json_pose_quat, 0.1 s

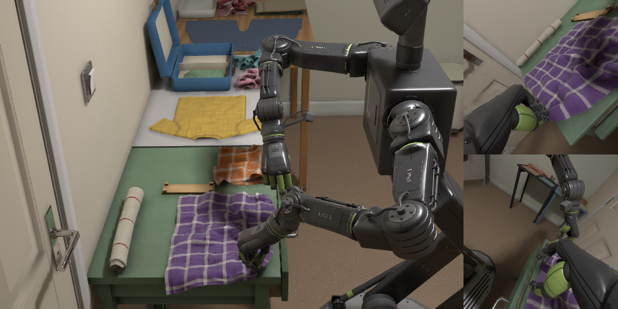R 328 69 895, -14 1 -99, 0 100 1, 45, tips 15 17 124, 24 77 125, 6 77 125, -10 40 66, -21 39 60. L 412 290 824, 0 0 -100, -98 21 0, 0, tips 14 -41 125, 24 -49 125, 6 -47 126, -10 -43 56, -22 -41 51. Base. Camera 398 1498 1828, 4 -87 -50, -100 -3 -3
{"right": {"position": [0.328, 0.069, 0.895], "rotation": [0.068, 0.002, -0.998, -0.003], "gripper": 0.045, "thumb": [0.015, 0.017, 0.124], "index": [0.024, 0.077, 0.125], "middle": [0.006, 0.077, 0.125], "ring": [-0.010, 0.040, 0.066], "little": [-0.021, 0.039, 0.060]}, "left": {"position": [0.412, 0.290, 0.824], "rotation": [0.002, -0.630, 0.777, -0.002], "gripper": 0.000, "thumb": [0.014, -0.041, 0.125], "index": [0.024, -0.049, 0.125], "middle": [0.006, -0.047, 0.126], "ring": [-0.010, -0.043, 0.056], "little": [-0.022, -0.041, 0.051]}, "base": [0.000, 0.000, 0.000]}

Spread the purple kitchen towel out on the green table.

{"right": {"position": [0.328, 0.070, 0.895], "thumb": [0.015, 0.016, 0.125], "index": [0.023, 0.077, 0.126]}, "left": {"position": [0.398, 0.300, 0.811], "rotation": [0.001, -0.661, 0.750, 0.001], "thumb": [0.016, -0.056, 0.120], "index": [0.021, -0.041, 0.122], "middle": [0.005, -0.041, 0.123], "ring": [-0.010, -0.042, 0.056]}}
